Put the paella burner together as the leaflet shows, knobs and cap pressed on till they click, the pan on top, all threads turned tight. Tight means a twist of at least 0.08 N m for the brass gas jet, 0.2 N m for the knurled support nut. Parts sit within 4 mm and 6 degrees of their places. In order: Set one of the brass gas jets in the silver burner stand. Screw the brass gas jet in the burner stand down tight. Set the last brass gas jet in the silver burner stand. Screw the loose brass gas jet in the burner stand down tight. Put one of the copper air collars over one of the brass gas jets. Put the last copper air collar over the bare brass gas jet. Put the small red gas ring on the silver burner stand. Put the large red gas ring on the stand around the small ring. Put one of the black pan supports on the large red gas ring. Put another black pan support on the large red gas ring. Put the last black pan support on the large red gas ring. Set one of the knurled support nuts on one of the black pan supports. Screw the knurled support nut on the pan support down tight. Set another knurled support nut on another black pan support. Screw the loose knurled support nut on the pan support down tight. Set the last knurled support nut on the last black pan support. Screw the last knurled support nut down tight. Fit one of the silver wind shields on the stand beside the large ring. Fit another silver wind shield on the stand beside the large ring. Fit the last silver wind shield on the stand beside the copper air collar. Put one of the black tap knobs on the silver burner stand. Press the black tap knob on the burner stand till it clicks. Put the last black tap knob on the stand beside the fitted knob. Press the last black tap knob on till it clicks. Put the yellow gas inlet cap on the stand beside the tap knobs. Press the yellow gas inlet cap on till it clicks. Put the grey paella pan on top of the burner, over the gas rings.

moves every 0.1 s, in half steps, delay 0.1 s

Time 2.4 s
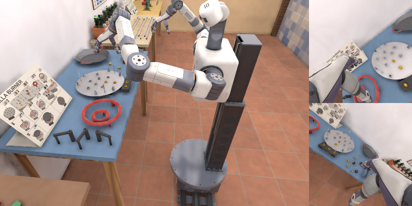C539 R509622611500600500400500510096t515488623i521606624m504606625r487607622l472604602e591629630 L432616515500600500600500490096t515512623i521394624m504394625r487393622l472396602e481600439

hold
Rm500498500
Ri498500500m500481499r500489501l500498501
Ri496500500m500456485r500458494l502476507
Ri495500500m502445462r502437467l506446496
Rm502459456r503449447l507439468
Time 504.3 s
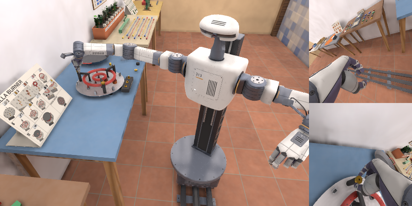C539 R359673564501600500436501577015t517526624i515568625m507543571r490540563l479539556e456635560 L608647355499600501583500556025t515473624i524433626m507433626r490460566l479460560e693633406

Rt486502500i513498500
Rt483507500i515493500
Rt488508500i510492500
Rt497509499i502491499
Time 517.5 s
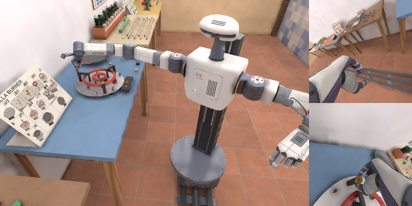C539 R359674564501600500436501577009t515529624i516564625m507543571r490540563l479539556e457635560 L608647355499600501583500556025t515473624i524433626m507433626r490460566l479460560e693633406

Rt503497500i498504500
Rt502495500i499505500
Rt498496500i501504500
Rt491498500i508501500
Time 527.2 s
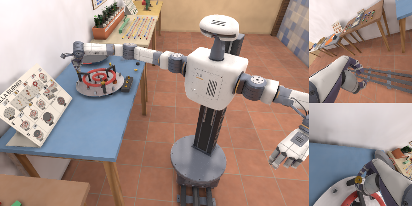C539 R359674564501600500436500577010t515529625i516564626m507543571r490540563l479539556e457635560 L608647355499600501583500556025t515473624i524433626m507433626r490460566l479460560e693633406

Rt503497500i498504500
Rt501495500i498506500
Rt498496500i501504500
Rt491499500i507501500
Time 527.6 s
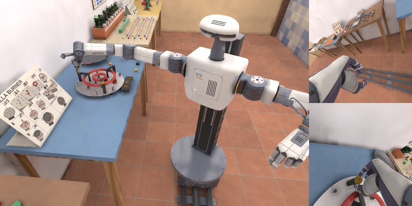C539 R359674564501600500436501577017t516525625i515569626m507543571r490540563l479539556e457635560 L608647355499600501583500556025t515473624i524433626m507433626r490460566l479460560e693633406

Rt485504500i514496500
Rt484508500i515493500
Rt490508499i509492499
Rt499509499i501491499
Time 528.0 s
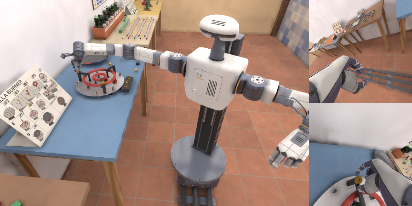C539 R359674564501600500436501577008t499530625i531563626m507543571r490540563l479539556e457635560 L608647355499600501583500556025t515473624i524433626m507433626r490460566l479460560e693633406

Rt506510499i495490498
Rt509510499i494490497
Rt509506500i496494498
Ri496495498
Rt509505499i495495498
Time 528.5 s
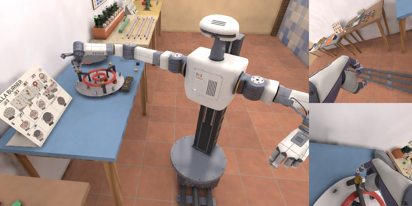C539 R359674564501600500436501577001t502535625i528558625m507543571r490540563l479539556e457635560 L608647355499600501583500556025t515473624i524433626m507433626r490460566l479460560e693633406

Rt510504499i494496498
Rt511505498i493495497
Rt512506497i493494497
Rt512508497i494493497
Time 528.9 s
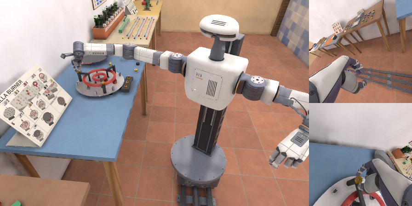C539 R359674564501600500436501577007t506531625i522562625m507543571r490540563l479539556e457635560 L608647355499600501583500556025t515473624i524433626m507433626r490460566l479460560e693633406

Rt511509498i496492498
Ri498492498
Rt504498500i498503500
Rt502495500i498505500
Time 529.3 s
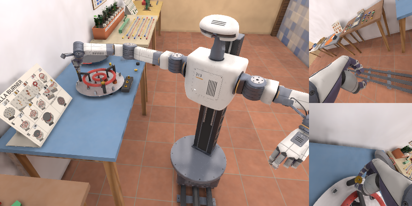C539 R359674564501600500436501577010t515529625i516564625m507543571r490540563l479539556e457635560 L608647355499600501583500556025t515473624i524433626m507433626r490460566l479460560e693633406

Rt500495500i499505500
Rt494497500i505503500
Rt487502500i511499500
Rt484506500i515494500
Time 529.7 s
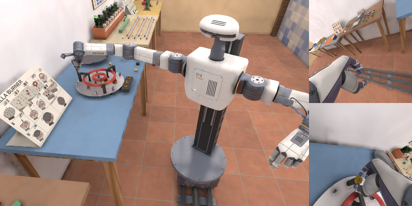C539 R359674564501600500436501577017t513524625i518569625m507543571r490540563l479539556e457635560 L608647355499600501583500556025t515473624i524433626m507433626r490460566l479460560e693633406

Rt488509500i512492500
Rt496509499i505492499
Rt504510499i498491498
Rt508510499i494490498
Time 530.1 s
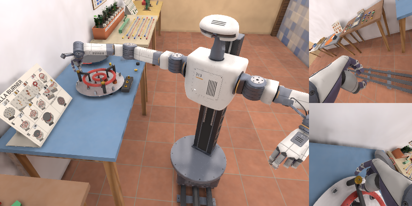C539 R359674564501600500436501577002t500535624i530559625m507543571r490540563l479539556e457635560 L608647355499600501583500556025t515473624i524433626m507433626r490460566l479460560e693633406

Rt509506500
Ri495494499
Rt508505499i495495498
Rt509505498i494495497
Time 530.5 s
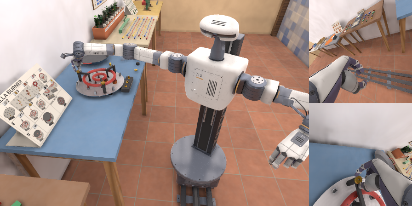C539 R359673564501600500436500577002t502534625i527559626m507543571r490540563l479539556e457635560 L608647355499600501583500556025t515473624i524433626m507433626r490460566l479460560e693633406

R500502500t511505498i494495497
Rt512506498i494495497
Rt512507498i494494498
Rt511509498i494493498
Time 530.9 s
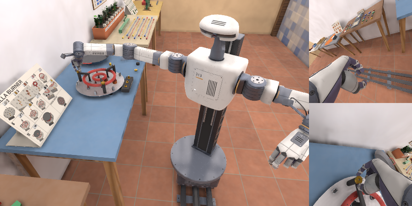C539 R359674564501600500436501577008t508530624i521563625m507543571r490540563l479539556e457635560 L608647355499600501583500556025t515473624i524433626m507433626r490460566l479460560e693633406

Rt509509498
Rt505499500i498501500
Rt503496500i499504500
Rt501495500i499505500
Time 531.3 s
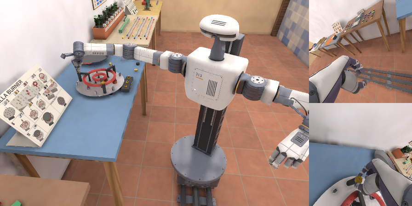C539 R359674564501600500436501577011t516528625i515565626m507543571r490540563l479539556e457635561 L608647355499600501583500556025t515473624i524433626m507433626r490460566l479460560e693633406

Rt497496500i502504500
Rt490499500i509501500
Rt484504500i514496500
Rt484508500i514493500
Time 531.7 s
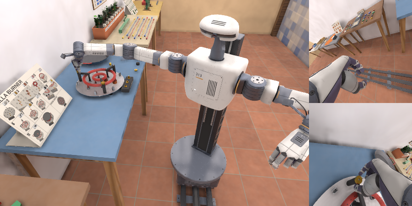C539 R359674564501600500436501577017t510524625i521569626m507543571r490540563l479539556e457635560 L608647355499600501583500556025t515473624i524433626m507433626r490460566l479460560e693633406

Rt492509499i508492499
Rt501510499i500491498
Rt508511499i495490498
Rt508509499i494490498
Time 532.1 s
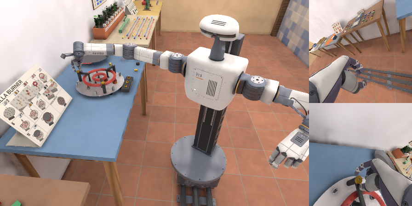C539 R359674564501600500436501577001t501535624i529558624m507543571r490540563l479539556e457635560 L608647355499600501583500556025t515473624i524433626m507433626r490460566l479460560e693633406

Rt508505500i495494499
Rt508505499i495495498
Rt510505499i495495498
Rt511505498i495495497
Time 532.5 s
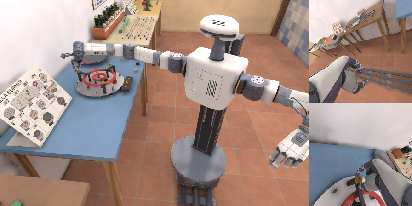C539 R359674564501600500436501577003t503534624i526560625m507543571r490540563l479539556e457635560 L608647355499600501583500556025t515473624i524433626m507433626r490460566l479460560e693633406

Rt512506498i494495497
Rt512507498i493494497
Rt511508498i493493498
Rt510509498
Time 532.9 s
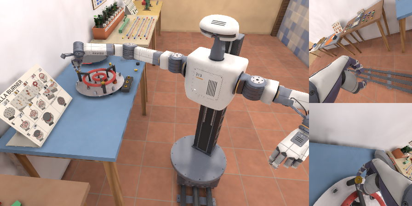C539 R359674564501600500436501577009t511529625i518564625m507543571r490540563l479539556e457635561 L608647355499600501583500556025t515473624i524433626m507433626r490460566l479460560e693633406

Rt508510497
Rt503497500i498503500
Rt502495500i499506500
Rt499495500i500505500
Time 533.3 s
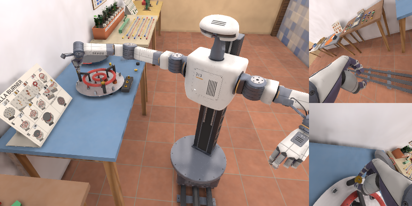C539 R359674564501600500436501577013t517527625i515566626m507543571r490540563l479539556e457635561 L608647355499600501583500556025t515473624i524433626m507433626r490460566l479460560e693633406

Rt492498500i506503500
Rt486502500i513498500
Rt483507500i515493500
Rt489508499i511492499
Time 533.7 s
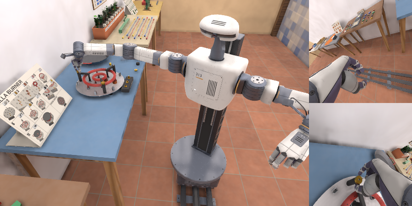C539 R359674564501600500436501577015t506526625i524568626m507543571r490540563l479539556e457635560 L608647355499600501583500556025t515473624i524433626m507433626r490460566l479460560e693633406

Rt498509499i503491499
Rt505510499i496490498
Rt508510499i493490498
Rt508506500i495494498
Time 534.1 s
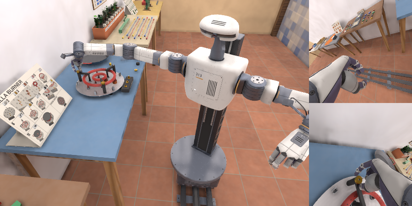C539 R359674564501600500436501577001t501535624i529558625m507543571r490540563l479539556e457635560 L608647355499600501583500556025t515473624i524433626m507433626r490460566l479460560e693633406

Rt509505500
Rt509505499i496495498
Rt510505499i494495498
Rt511505498i493495497
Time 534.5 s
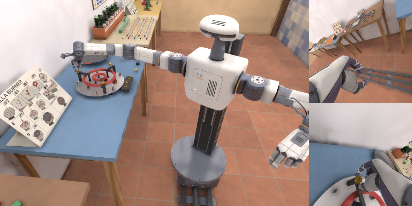C539 R359674564501600500436501577003t503534624i527559625m507543571r490540563l479539556e457635560 L608647355499600501583500556025t515473624i524433626m507433626r490460566l479460560e693633406

Rt512506498i493495497
Rt512507497i494493497
Rt511509498i495492498
hold
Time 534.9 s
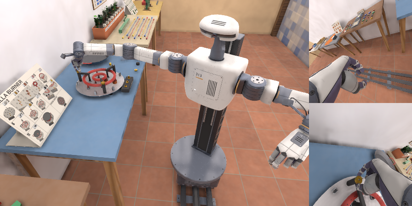C539 R359674564501600500436501577009t513529624i517564625m507543571r490540563l479539556e457635560 L608647355499600501583500556025t515473624i524433626m507433626r490460566l479460560e693633406

Rt504499500i498502500
Rt502496500i499505500
Rt501495500i499505500
Rt495497500i503504500
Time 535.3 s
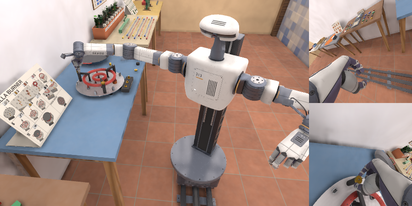C539 R359674564501600500436501577014t517527625i515567625m507543571r490540563l479539556e457635560 L608647355499600501583500556025t515473624i524433626m507433626r490460566l479460560e693633406

Rt488500500i510500500
Rt484505500i515495500
Rt486508500i514492500
Rt494509499i506492499
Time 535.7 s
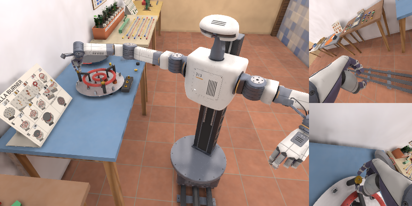C539 R359674564501600500436501577011t501528625i530565626m507543571r490540563l479539556e457635560 L608647355499600501583500556025t515473624i524433626m507433626r490460566l479460560e693633406

Rt502510499i498491498
Rt508511499i494490498
Rt509506500
Ri496494499
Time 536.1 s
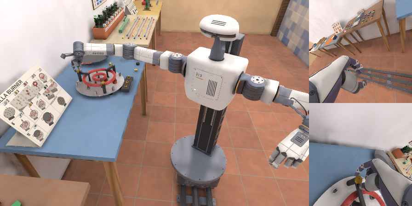C539 R359674564501600500436501577001t501535625i529558625m507543571r490540563l479539556e457635560 L608647355499600501583500556025t515473624i524433626m507433626r490460566l479460560e693633406

Rt509505499i496495498
Rt509505498i494495497
Rt511505498i494495497
Rt511506498i493495497
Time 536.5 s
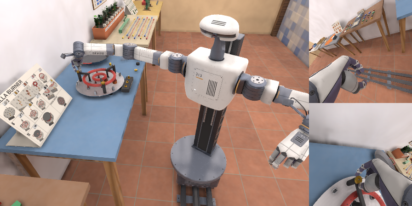C539 R359674564501600500436501577004t504533624i525560625m507543571r490540563l479539556e457635560 L608647355499600501583500556025t515473624i524433626m507433626r490460566l479460560e693633406

Rt512507498i494494498
Rt511508498i494493498
Rt510509497
Rt505499500i497501500
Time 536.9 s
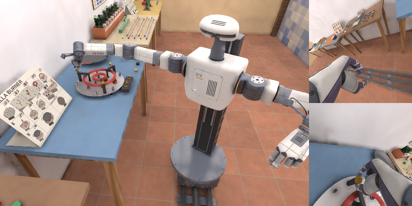C539 R359674564501600500436501577009t514529625i516564625m507543571r490540563l479539556e457635560 L608647355499600501583500556025t515473624i524433626m507433626r490460566l479460560e693633406

Rt503497500i498504500
Rt502495500i499505500
Rt498496500i501504500
Rt491499500i508501500
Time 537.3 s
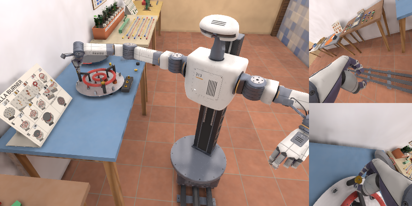C539 R359674564501600500436501577016t517525625i515569625m507543571r490540563l479539556e457635560 L608647355499600501583500556025t515473624i524433626m507433626r490460566l479460560e693633406

Rt485504500i514497500
Rt484507500i515493500
Rt490508500i509492500
Rt499509500i501491499
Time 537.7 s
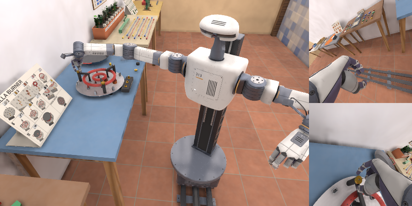C539 R359674564501600500436501577008t499530625i532563626m507543571r490540563l479539556e457635560 L608647355499600501583500556025t515473624i524433626m507433626r490460566l479460560e693633406

Rt506511499i495490498
Rt509511498i494490497
Rt508506499i495494498
Rt508505499
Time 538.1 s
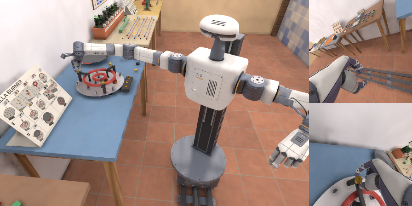C539 R359674564501600500436501577000t502535624i528558625m507543571r490540563l479539556e457635560 L608647355499600501583500556025t515473624i524433626m507433626r490460566l479460560e693633406

R500500500t509505499i495495498
Rt510505499i494496498
Rt511505498i493496497
Rt512506498i493494497
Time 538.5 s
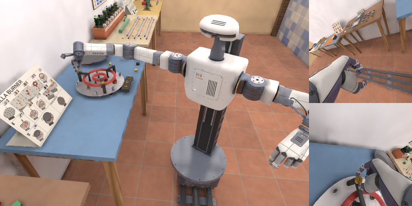C539 R359674564501600500436501577006t506532624i523562625m507543571r490540563l479539556e457635561 L608647355499600501583500556025t515473624i524433626m507433626r490460566l479460560e693633406

Rt512508497i494493497
Rt511509498i496492498
hold
Rt504498500i498503500
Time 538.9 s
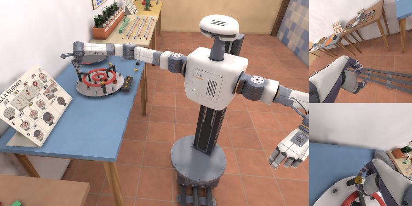C539 R359674564501600500436501577010t514529625i516564625m507543571r490540563l479539556e457635561 L608647355499600501583500556025t515473624i524433626m507433626r490460566l479460560e693633406

Rt502495500i499505500
Rt500495500i499505500
Rt494497500i505503500
Rt487501500i511499500
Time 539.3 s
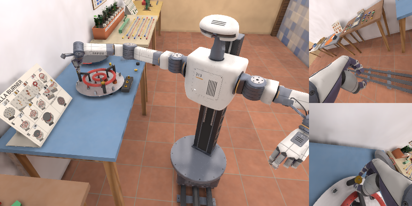C539 R359674564501600500436501577016t517525625i515569625m507543571r490540563l479539556e457635561 L608647355499600501583500556025t515473624i524433626m507433626r490460566l479460560e693633406

Rt483506500i515494500
Rt487509500i511492500
Rt495509499i504492499
Rt504510499i497491498
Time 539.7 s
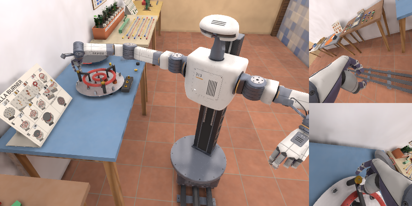C539 R359674564501600500436501577006t498532625i531561625m507543571r490540563l479539556e457635561 L608647355499600501583500556025t515473624i524433626m507433626r490460566l479460560e693633406

Rt508511499i494490498
Rt509506500
Ri496494498
Rt509505499i496495498
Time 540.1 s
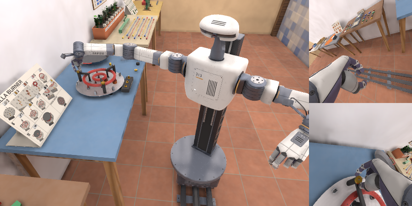C539 R359674564501600500436500577001t502535625i528559625m507543571r490540563l479539556e457635561 L608647355499600501583500556025t515473624i524433626m507433626r490460566l479460560e693633406

Rt510504498i495495497
Rt511505498i494495497
Rt512506498i493495497
Rt511507498i493494498
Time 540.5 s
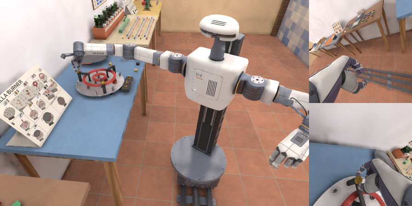C539 R359674564501600500436501577006t506532624i523562625m507543571r490540563l479539556e457635561 L608647355499600501583500556025t515473624i524433626m507433626r490460566l479460560e693633406

Rt511508498i494493498
Rt509509497
Rt505499500i498501500
Rt503496500i499504500
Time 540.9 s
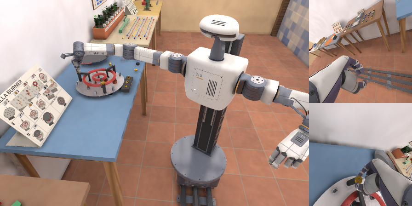C539 R359674564501600500436501577010t516529624i515564625m507543571r490540563l479539556e457635561 L608647355499600501583500556025t515473624i524433626m507433626r490460566l479460560e693633406

Rt501495500i499505500
Rt497496500i502504500
Rt490499500i509501500
Rt484504500i514496500
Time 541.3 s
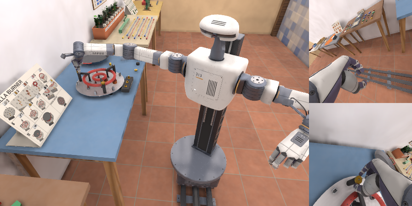C539 R359674564501600500436501577017t515524625i516569625m507543571r490540563l479539556e457635561 L608647355499600501583500556025t515473624i524433626m507433626r490460566l479460560e693633406

Rt484508500i514493500
Rt492509500i508492500
Rt501510499i500491499
Rt508511499i495489498
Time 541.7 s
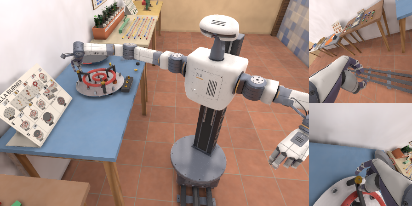C539 R359674564501600500436501577003t499533625i531560625m507543571r490540563l479539556e457635561 L608647355499600501583500556025t515473624i524433626m507433626r490460566l479460560e693633406

Rt508510499i494490497
Rt508505500i495494498
Rt508505499i495495498
Rt510504499i495495498
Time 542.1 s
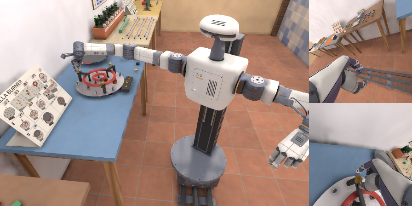C539 R359674564501600500436501577001t502535625i528558625m507543571r490540563l479539556e457635561 L608647355499600501583500556025t515473624i524433626m507433626r490460566l479460560e693633406

Rt511505498i494495497
Rt511506498i493495497
Rt511507498i493494497
Rt511508497i494493497
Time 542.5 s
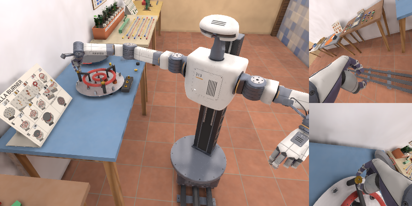C539 R359674564501600500436501577007t507531624i521563625m507543571r490540563l479539556e457635561 L608647355499600501583500556025t515473624i524433626m507433626r490460566l479460560e693633406

Rt510509497
Rt508510497i498491498
Rt503498500i498503500
Rt502495500i499506500
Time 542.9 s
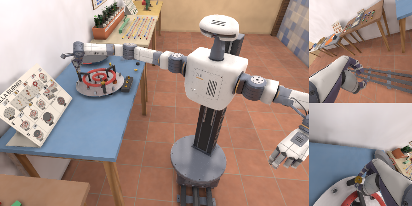C539 R359674564501600500436501577010t516529624i515565625m507543571r490540563l479539556e457635561 L608647355499600501583500556025t515473624i524433626m507433626r490460566l479460560e693633406

Rt499495500i500505500
Rt493497500i506503500
Rt486502500i513498500
Rt483507500i515493500
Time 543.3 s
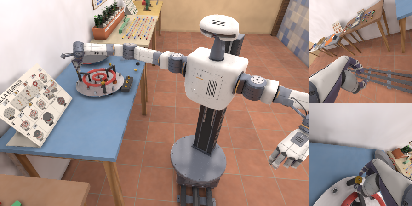C539 R359674564501600500436501577017t510525625i521569625m507543571r490540563l479539556e457635561 L608647355499600501583500556025t515473624i524433626m507433626r490460566l479460560e693633406

Rt489509500i511492500
Rt498509499i503491499
Rt505510499i496490498
Rt508510499i494490498
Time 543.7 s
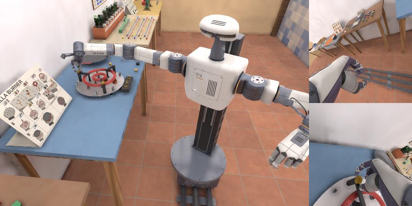C539 R359674564501600500436501577001t501535624i530558625m507543571r490540563l479539556e457635561 L608647355499600501583500556025t515473624i524433626m507433626r490460566l479460560e693633406

Rt508506500i495494498
Rt508505500
Rt509505499i495495498
Rt510505499i494495498
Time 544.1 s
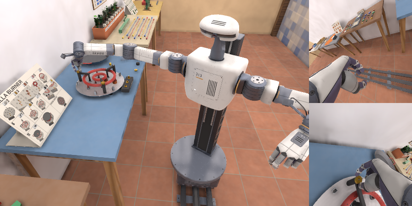C539 R359674564501600500436501577003t503534624i526560625m507543571r490540563l479539556e457635561 L608647355499600501583500556025t515473624i524433626m507433626r490460566l479460560e693633406

Rt511505498i493495497
Rt512506498i493494497
Rt512507497i494493497
Rt511509498i496492498
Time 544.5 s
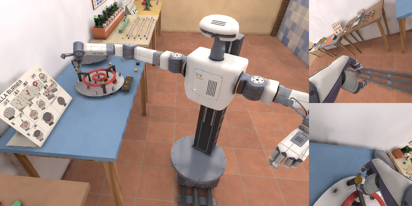C539 R359674564501600500436501577009t510530624i519563625m507543571r490540563l479539556e457635561 L608647355499600501583500556025t515473624i524433626m507433626r490460566l479460560e693633406

Ri498492498
Rt504499500i498502500
Rt502496500i498505500
Rt501495500
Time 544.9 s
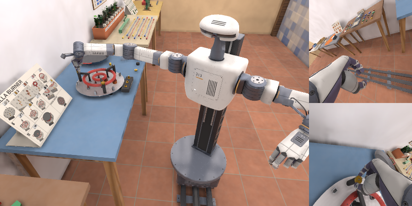C539 R359674564501600500436501577013t517527625i515567625m507543571r490540563l479539556e457635561 L608647355499600501583500556025t515473624i524433626m507433626r490460566l479460560e693633406

Rt495496500i503503500
Rt488500500i510500500
Rt484505500i515495500
Rt486508500i514493500
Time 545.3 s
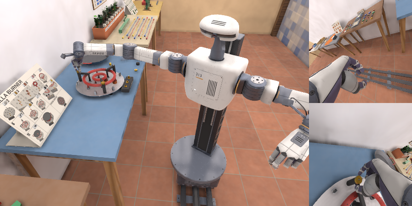C539 R359674564501600500436501577013t503527625i528566626m507543571r490540563l479539556e457635561 L608647355499600501583500556025t515473624i524433626m507433626r490460566l479460560e693633406

Rt494509499i506492499
Rt502510499i498491498
Rt508511499i494489498
Rt509506500i495492499
